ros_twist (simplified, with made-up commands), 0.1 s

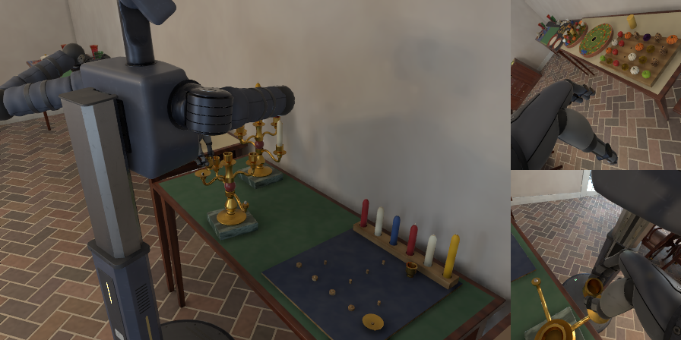R 258 12 301, 6 -35 -93, -97 -24 3, 23, tips 15 27 124, 24 66 125, 6 65 125, -10 42 56, -22 42 51. L 200 580 423, 0 0 -100, -62 -78 0, 96, tips 15 12 123, 21 -106 124, 4 -106 125, -13 -107 122, -28 -104 102. Camera -570 -929 889, 67 59 -45, 65 -76 -3

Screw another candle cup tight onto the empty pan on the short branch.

right_twist: {linear: {x: 0.003, y: 0.091, z: -0.031}, angular: {x: 0.04, y: -0.07, z: 0.03}}
right_gripper: {position: 0.009}
right_thumb: {thumb_x: 0.000, thumb_y: 0.000, thumb_z: 0.000}
right_index: {index_x: 0.000, index_y: 0.000, index_z: 0.000}
right_middle: {middle_x: 0.000, middle_y: 0.000, middle_z: 0.000}
right_ring: {ring_x: 0.000, ring_y: 0.000, ring_z: 0.000}
right_little: {little_x: 0.000, little_y: 0.000, little_z: 0.000}
left_twist: {linear: {x: 0.000, y: 0.000, z: 0.000}, angular: {x: 0.00, y: 0.00, z: 0.00}}
left_gripper: {position: 0.096}
left_thumb: {thumb_x: 0.000, thumb_y: 0.000, thumb_z: 0.000}
left_index: {index_x: 0.000, index_y: 0.000, index_z: 0.000}
left_middle: {middle_x: 0.000, middle_y: 0.000, middle_z: 0.000}
left_ring: {ring_x: 0.000, ring_y: 0.000, ring_z: 0.000}
left_little: {little_x: 0.000, little_y: 0.000, little_z: 0.000}
